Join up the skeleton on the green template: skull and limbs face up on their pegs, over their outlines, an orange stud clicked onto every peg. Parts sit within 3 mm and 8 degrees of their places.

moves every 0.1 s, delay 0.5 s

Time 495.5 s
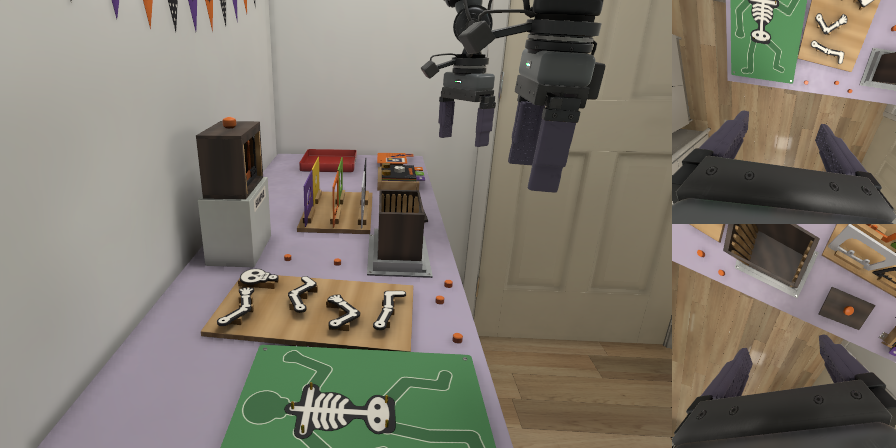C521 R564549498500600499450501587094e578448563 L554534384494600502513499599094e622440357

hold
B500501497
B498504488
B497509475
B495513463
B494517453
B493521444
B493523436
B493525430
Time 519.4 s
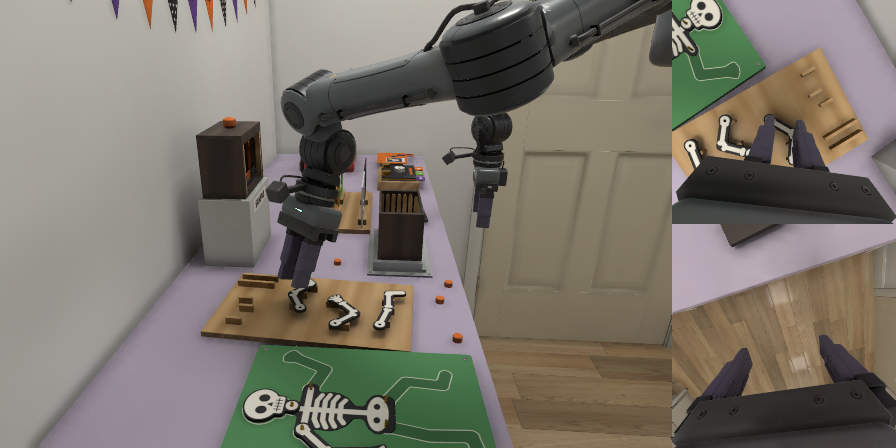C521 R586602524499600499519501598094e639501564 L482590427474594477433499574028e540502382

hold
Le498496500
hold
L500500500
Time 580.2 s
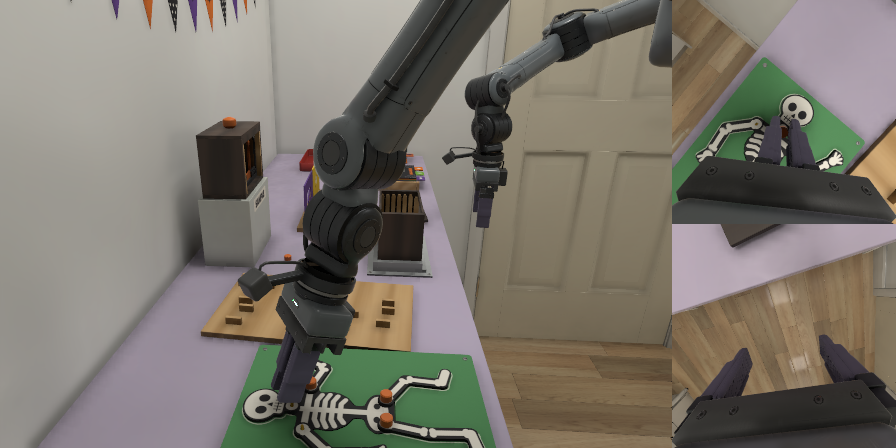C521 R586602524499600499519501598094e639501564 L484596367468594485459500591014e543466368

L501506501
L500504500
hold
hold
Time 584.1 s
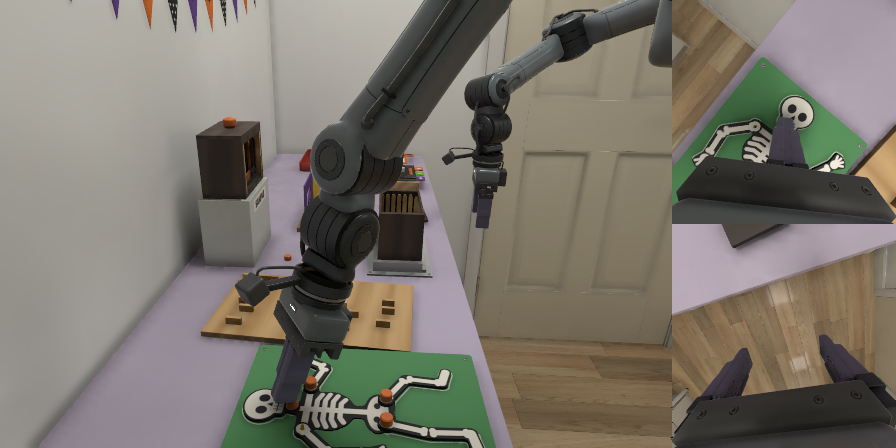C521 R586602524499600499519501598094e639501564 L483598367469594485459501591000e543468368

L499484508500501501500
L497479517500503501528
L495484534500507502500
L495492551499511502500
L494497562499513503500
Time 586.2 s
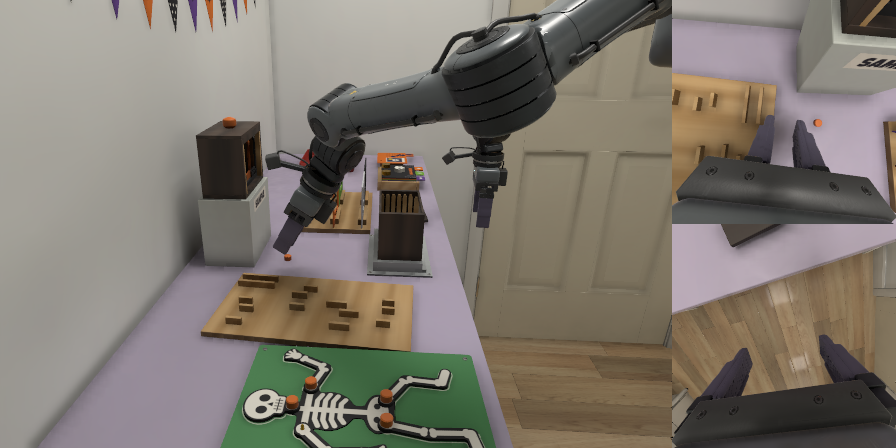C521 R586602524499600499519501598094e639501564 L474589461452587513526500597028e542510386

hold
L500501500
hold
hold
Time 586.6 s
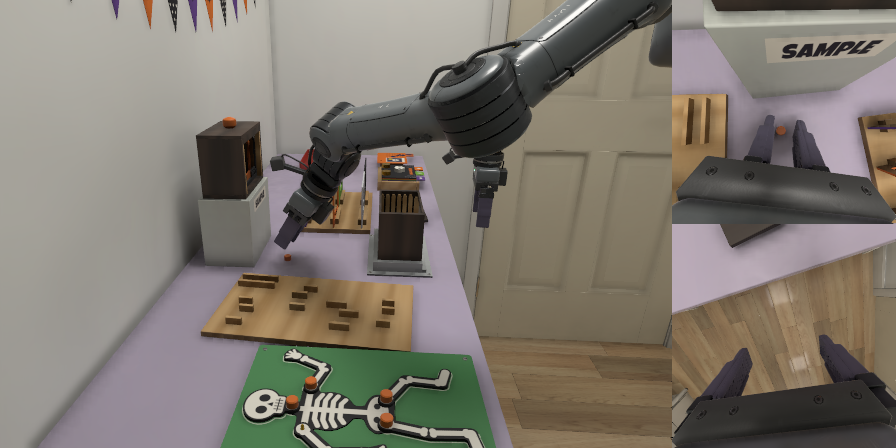C521 R586602524499600499519501598094e639501564 L473596477451585519537500593028e541517396

hold
L500505499
L500510499
L500512499
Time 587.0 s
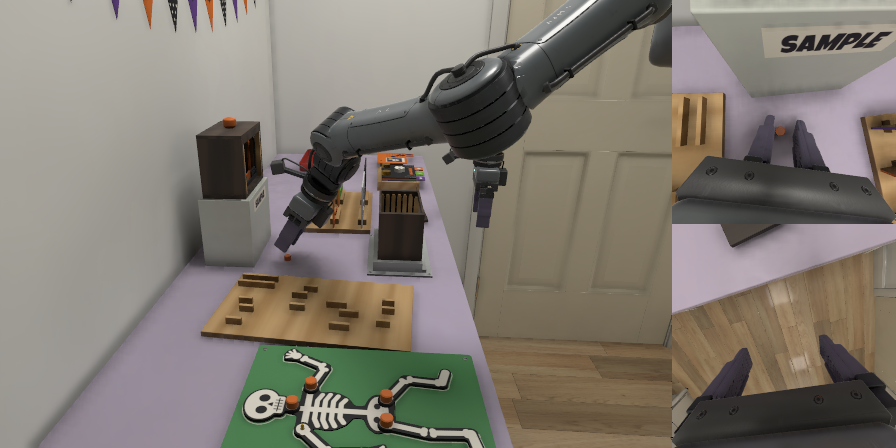C521 R586602524499600499519501598094e639501564 L473597477451585519537500593028e541517397

L500510500
L499507500
L500504500
hold
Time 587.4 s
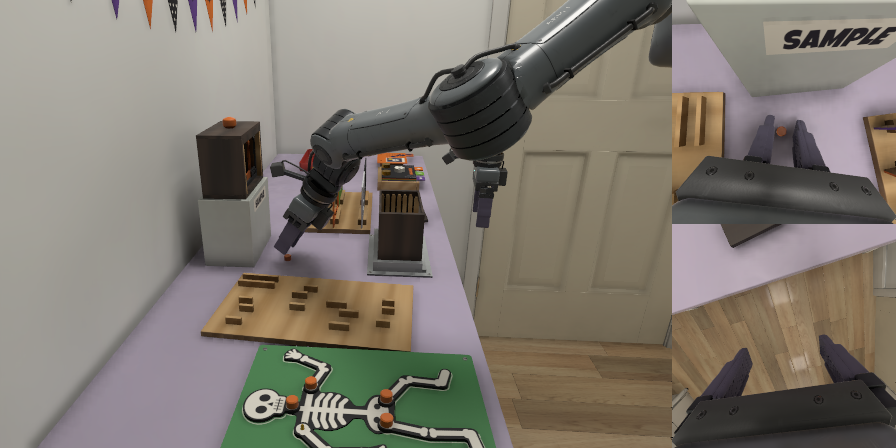C521 R586602524499600499519501598094e639501564 L473599476451585519537500593028e542518397

hold
L500500500500500500472
hold
hold
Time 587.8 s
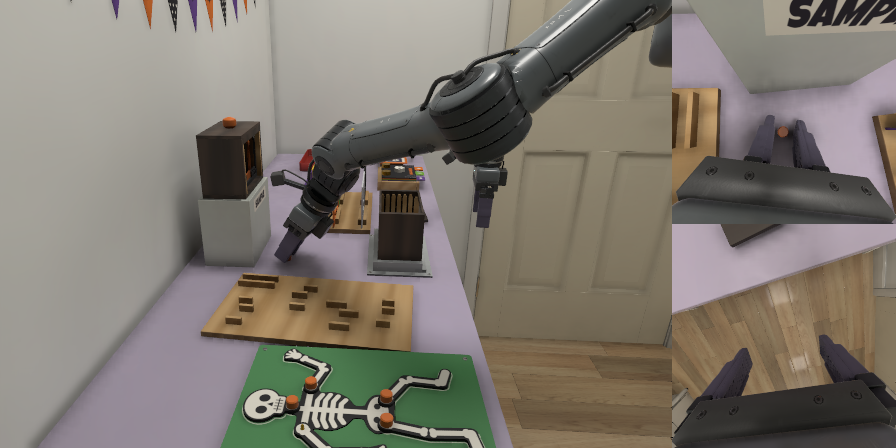C521 R586602524499600499519501598094e639501564 L473602476451585519537500593028e542519398

hold
hold
hold
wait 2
L500494500
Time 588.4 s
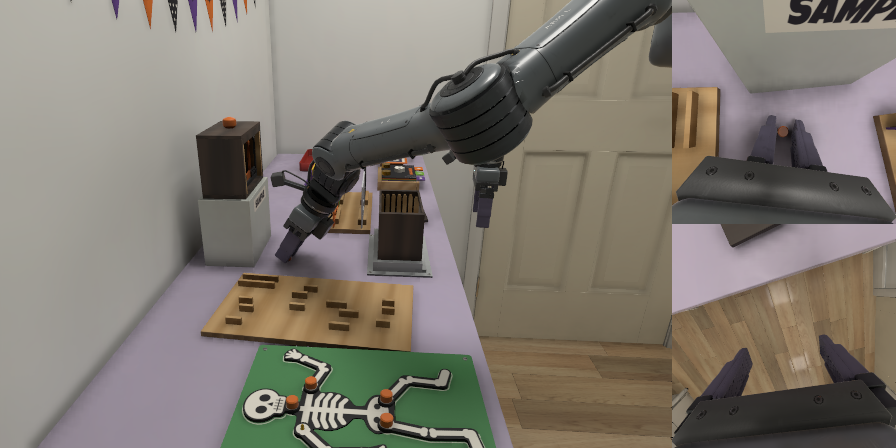C521 R586602524499600499519501598094e639501564 L473603476451585519537500593017e542519398

L500487499
L501477492500498500500
L502470481500496500500
L504474462500492500500
L506483444500488500500
L508493433500486500500
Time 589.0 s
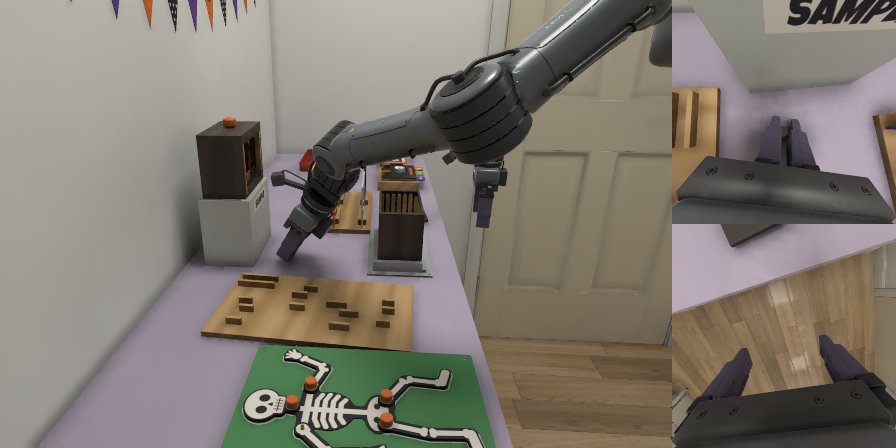C521 R586602524499600499519501598094e639501564 L473602476451585519537500593014e542519398

L509498430500486500500
L509500430500485499500
L508500429500485499500
L508500429500485500500
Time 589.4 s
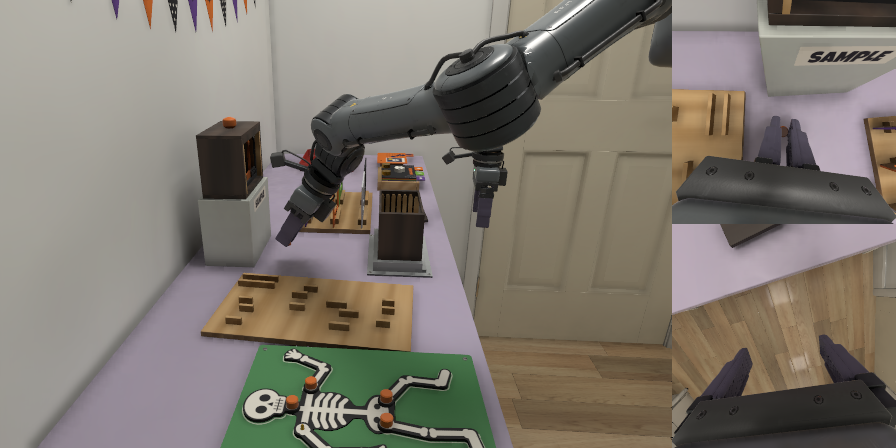C521 R586602524499600499519501598094e639501564 L474591468450585516530500595014e542512389

L509500429500485500500
L510500429499485500500
L510500429499485500500
L510500429500485500500
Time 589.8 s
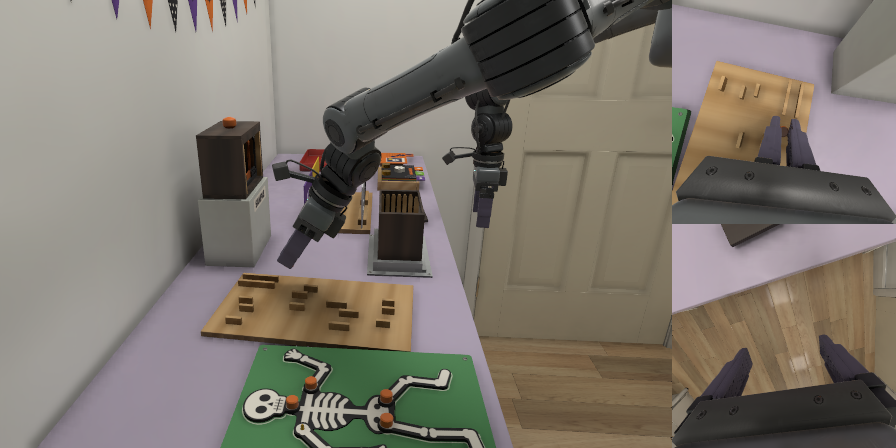C521 R586602524499600499519501598094e639501564 L477589437447585505509500600014e544494372

L509501429500485500500
L509502430500485500500
L509505434500486500500
L508511448500489500500
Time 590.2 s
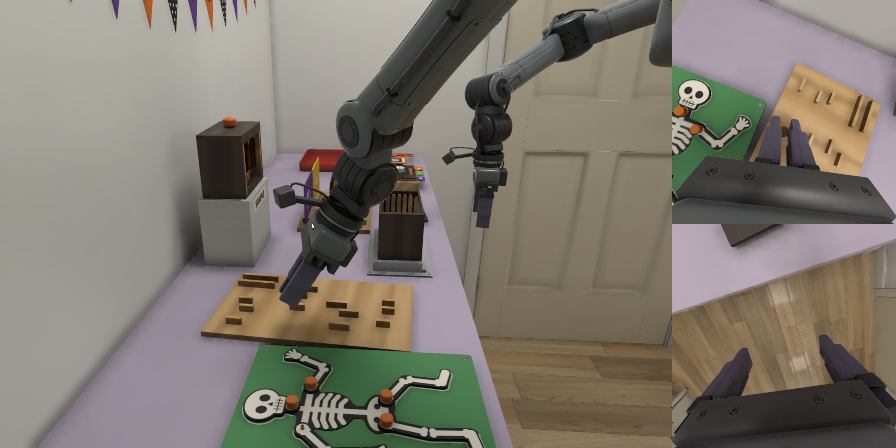C521 R586602524499600499519501598094e639501564 L481589406448585493486500599014e543470368

L506515465500492500500
L503513483
L501509495
L500505499
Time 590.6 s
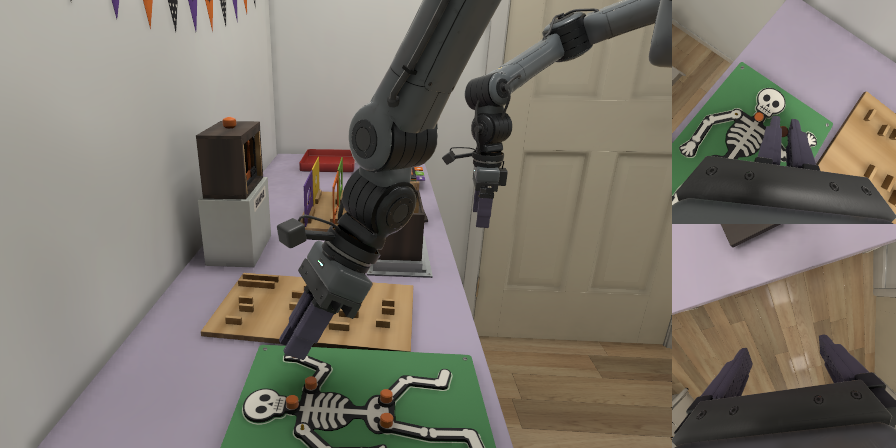C521 R586602524499600499519501598094e639501564 L485589379450585483467500594014e542458371

hold
hold
hold
hold
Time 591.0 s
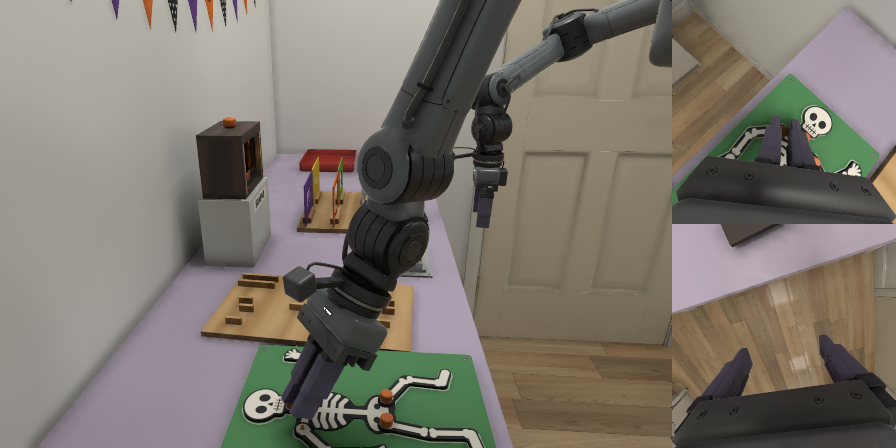C521 R586602524499600499519501598094e639501564 L488594358453585476453500588014e542462369

L500502501
L500504501
L500506500
L500506500
L500505500
L500504500
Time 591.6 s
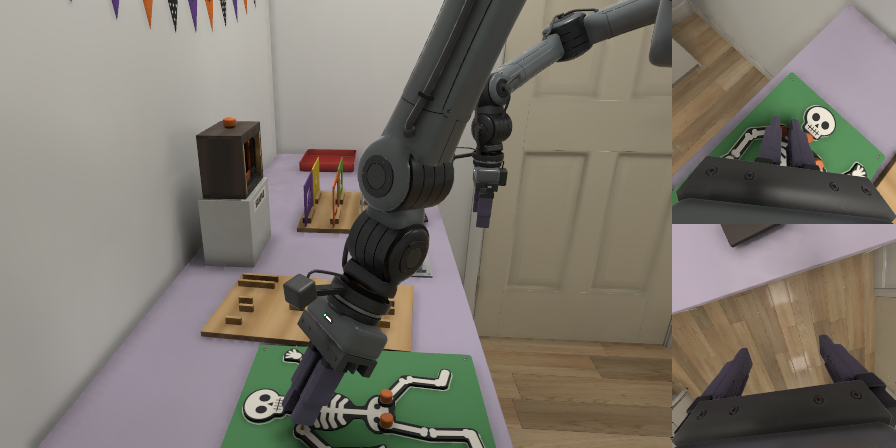C521 R586602524499600499519501598094e639501564 L488596358453585475453500588014e543463369

hold
hold
L500500500500499500510
L500500500500499500508
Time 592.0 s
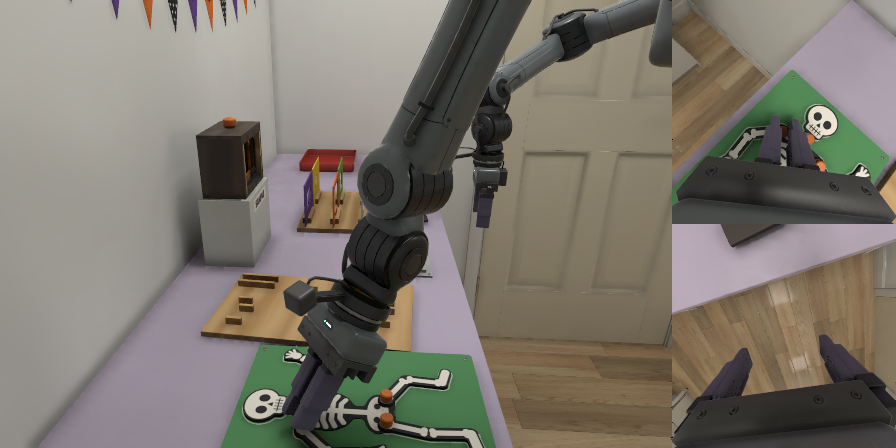C521 R586602524499600499519501598094e639501564 L488598358453585475453500588014e543466368

L500500500500500500500
hold
hold
hold
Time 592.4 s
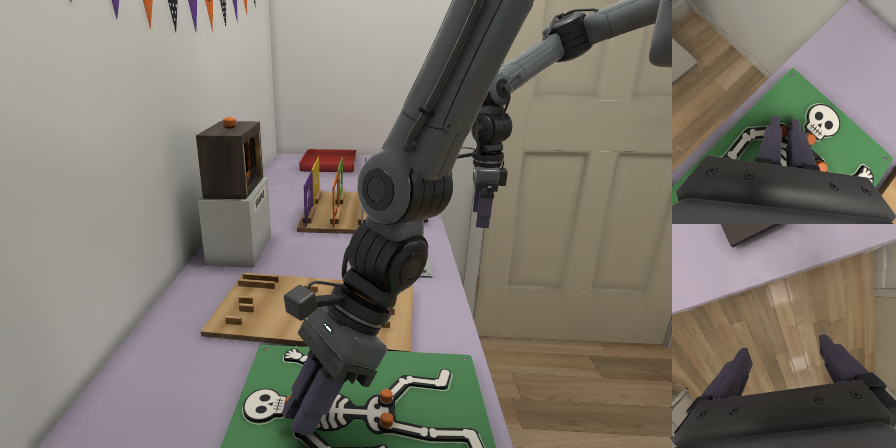C521 R586602524499600499519501598094e639501564 L488599358453585475453500588014e543467368

hold
hold
L498494499
L497489499500500500478
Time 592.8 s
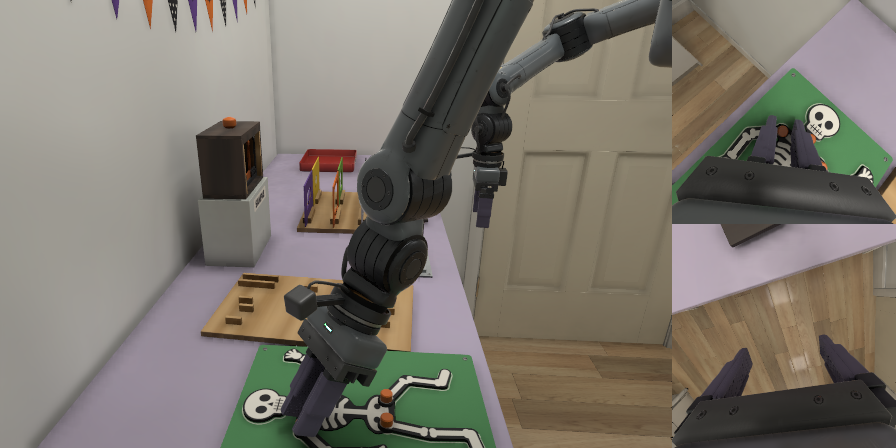C521 R586602524499600499519501598094e639501564 L488599358454585475452500588022e543467368

L498491499
L500497500
hold
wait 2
L500501500
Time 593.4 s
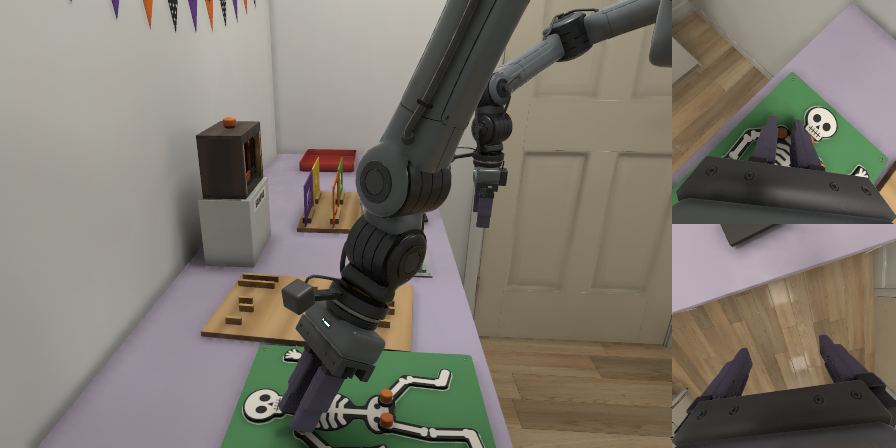C521 R586602524499600499519501598094e639501564 L487597358453585475452500588022e543464368

L500504500
L501507500
L502510501
L503513502
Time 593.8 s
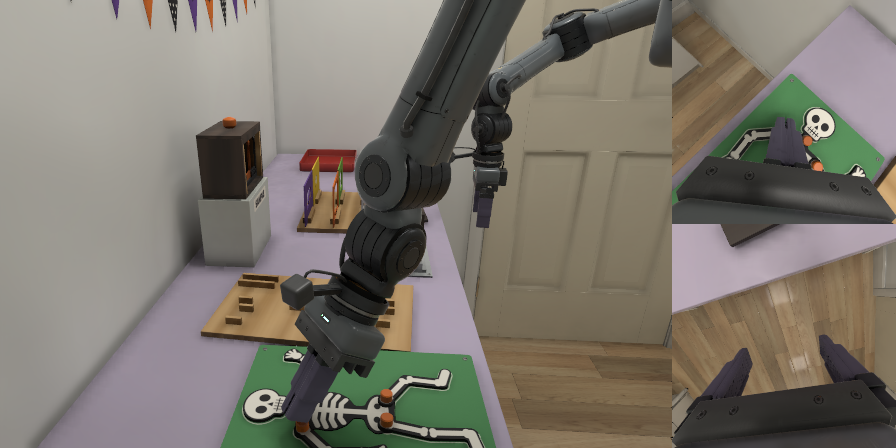C521 R586602524499600499519501598094e639501564 L487595358454585475452500588000e543464369

L504516502
L505518502
L505518502
L505517502
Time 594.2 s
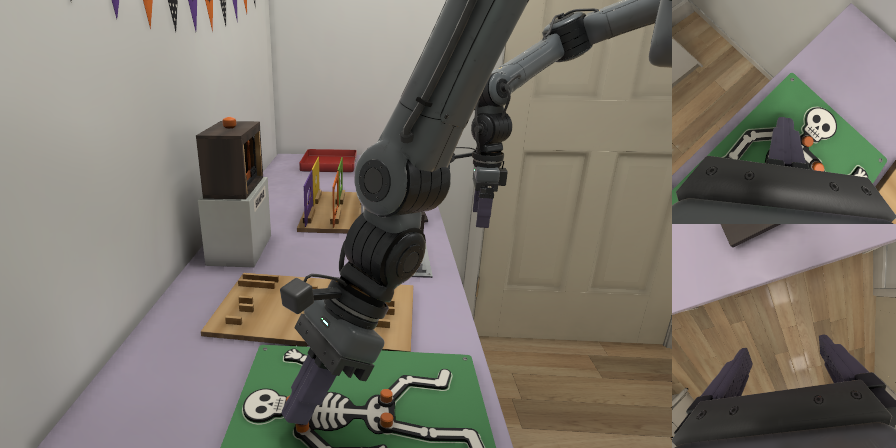C521 R586602524499600499519501598094e639501564 L487597357453585475452500588000e543465368

L503511501
L502504500
L501503500
hold
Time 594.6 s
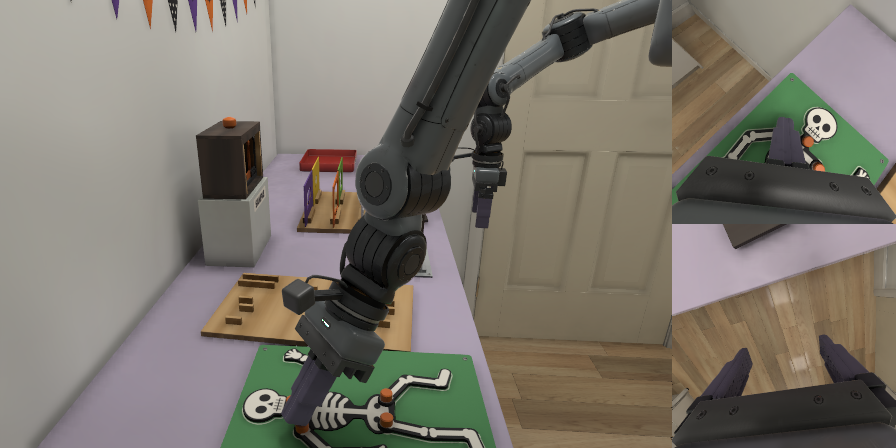C521 R585602523499600499519501598094e639501564 L487597358453584474452500588000e543466368

hold
hold
L501501500
L501497500
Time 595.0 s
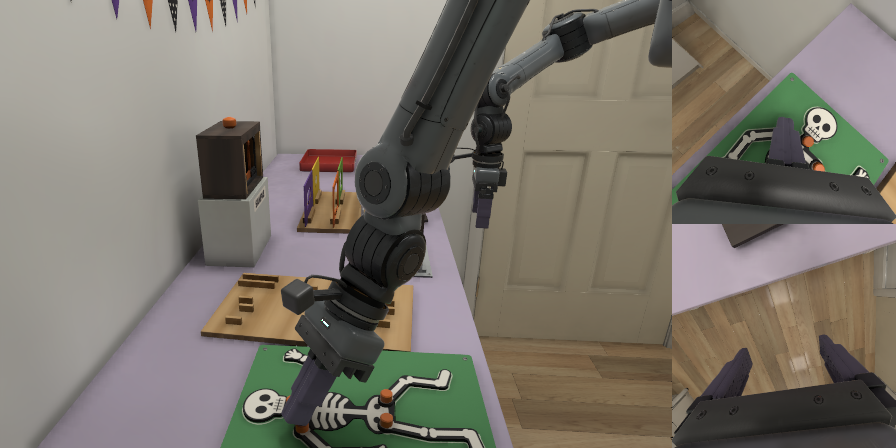C521 R586602524499600499519501598094e639501564 L487597358453585475452500588000e543465368

L502488501
L503478502500500500540
L507470504500500500540
L514466507500500500540
L520465511500500500540
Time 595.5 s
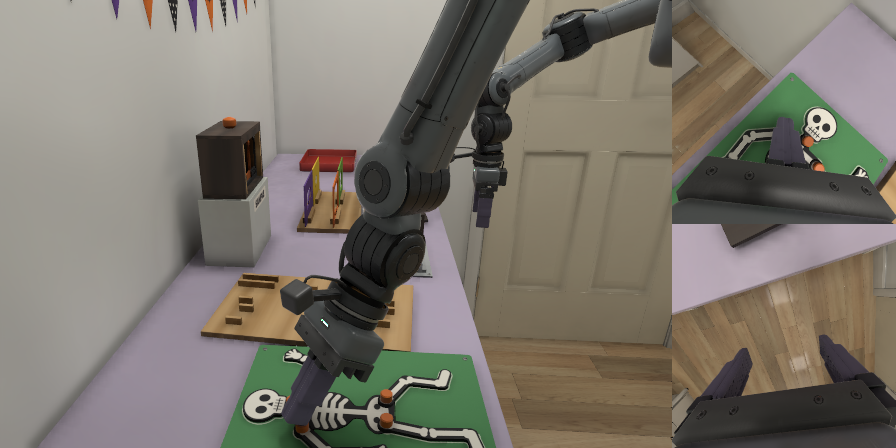C521 R586602524499600499519501598094e639501564 L487597358453585475452500588000e543465368

L525466514500500500540
L524469513500500500540
L520475511500500499540
L512485507500500499539
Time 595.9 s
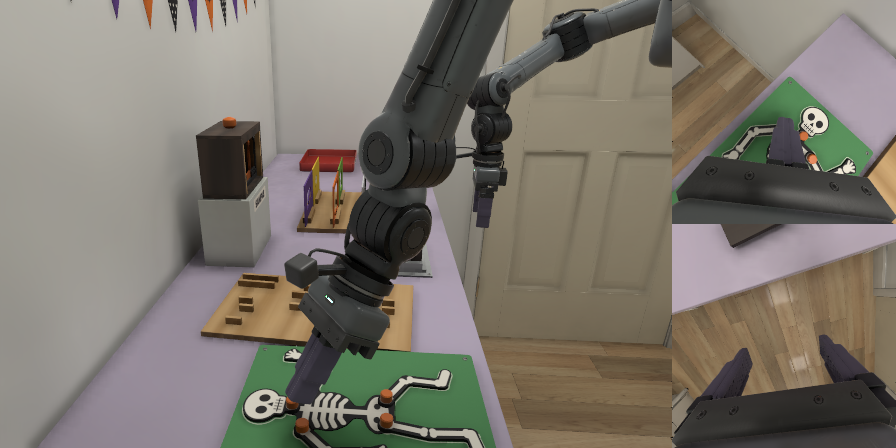C521 R586602524499600499519501598094e639501564 L488590358453585475452500588000e542455371

L507493503500500500500
L503497501
hold
hold
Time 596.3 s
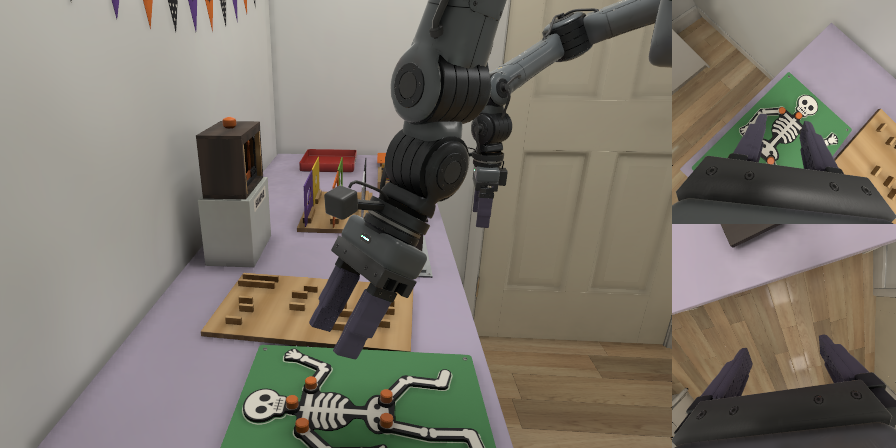C521 R586602524499600499519501598094e639501564 L499573364453585475452500588055e544438377

hold
hold
hold
hold
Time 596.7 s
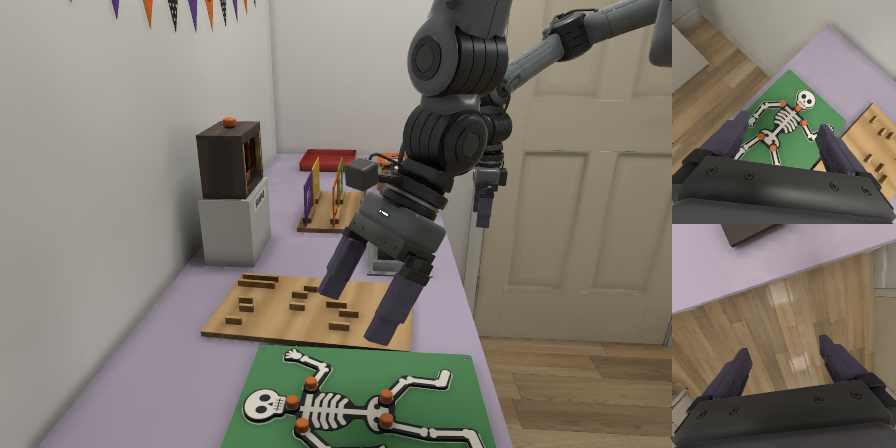C521 R586602524499600499519501598094e639501564 L503569366454585475452500588094e545433379

hold
hold
hold
hold
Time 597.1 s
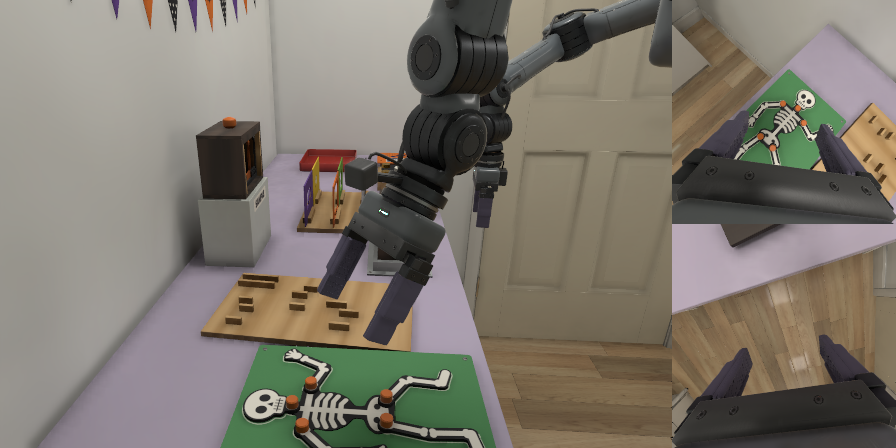C521 R586602524499600499519501598094e639501564 L502568366454585475452500588094e545433379

hold
hold
hold
hold
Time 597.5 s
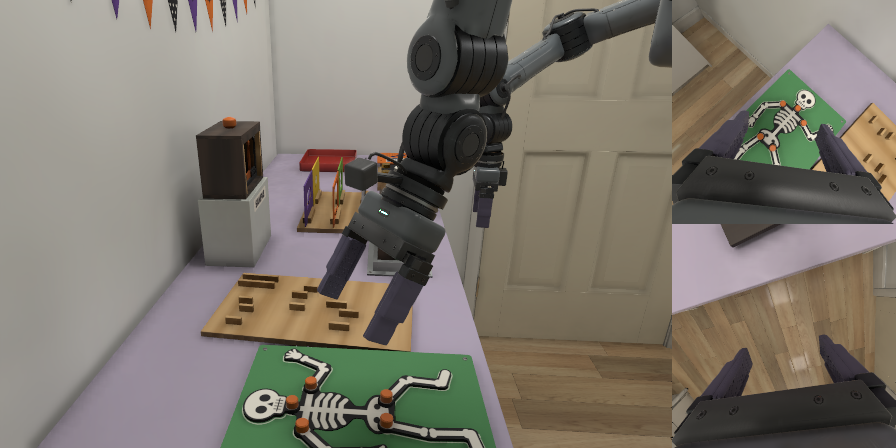C521 R586602524499600499519501598094e639501564 L502569366454585475452500588094e545433379

done
